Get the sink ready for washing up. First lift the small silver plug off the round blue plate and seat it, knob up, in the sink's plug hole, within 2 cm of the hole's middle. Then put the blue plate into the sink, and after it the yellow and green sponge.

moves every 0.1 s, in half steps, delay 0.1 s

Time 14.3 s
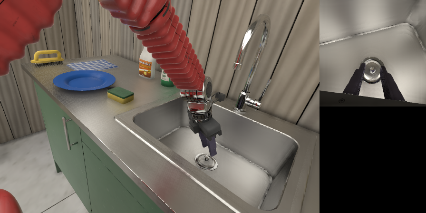C528 R560608376540591514535500406040

R443406523491482483500
R428420530488476478500
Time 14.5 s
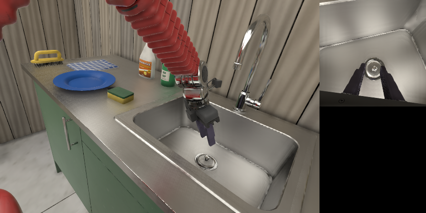C528 R555597378543589515538497408040

R419430533488476478500
R413436534488476478500
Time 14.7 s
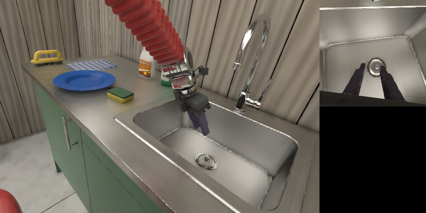C528 R548590381549586515546489412040

R413436534490478477500
R411436537490478477500
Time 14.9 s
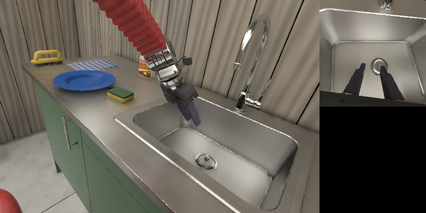C528 R539583385554583515552482416040

R411438537488476478500
R411438537488476478500
